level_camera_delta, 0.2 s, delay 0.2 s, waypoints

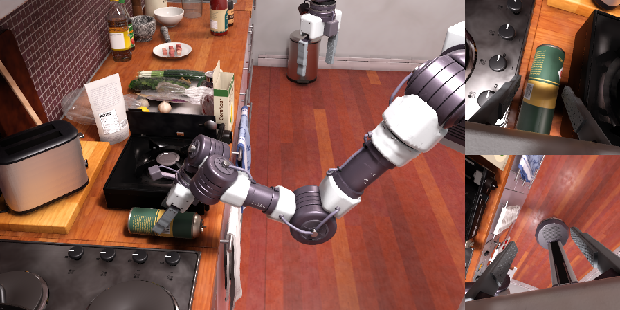R 225 519 1142, 0 100 0, 76 0 65, 104. L -167 765 815, -52 85 6, 11 0 99, 78. Camera 1702, 0 58 81, 100 0 0

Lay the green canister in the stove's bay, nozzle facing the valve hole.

R500500500500500500500 L499505502500501499462
